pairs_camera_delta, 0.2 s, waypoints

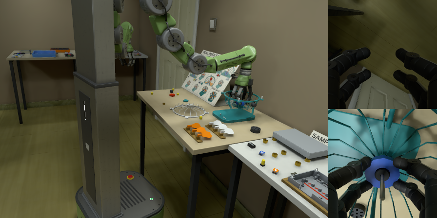R 422 -43 1363, -4 93 36, 84 -16 52, 29, tips 20 -22 146, 18 23 145, -18 23 145, -18 -23 146. L -272 -333 1842, -5 93 36, -83 -23 50, 35, tips 18 26 147, 18 -25 147, -18 -25 147, -18 25 147. Base. Camera 516, 5 -93 -36

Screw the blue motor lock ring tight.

R: position x=-2 y=+12 z=+4 rotation rx=-0.6 ry=+12.4 rz=+5.4 grip=-15 thumb thumb_x=-1 thumb_y=+21 thumb_z=-8 index index_x=+0 index_y=-29 index_z=-12 middle middle_x=+0 middle_y=-30 middle_z=-12 ring ring_x=+0 ring_y=+29 ring_z=-12 | L: position x=+2 y=+0 z=+1 rotation rx=+0.0 ry=+0.0 rz=+0.1 grip=+1 thumb thumb_x=+0 thumb_y=+0 thumb_z=+0 index index_x=+0 index_y=+0 index_z=+0 middle middle_x=+0 middle_y=+0 middle_z=+0 ring ring_x=+0 ring_y=+0 ring_z=+0 | base forward=+0 left=+0 turn_left=+0.0
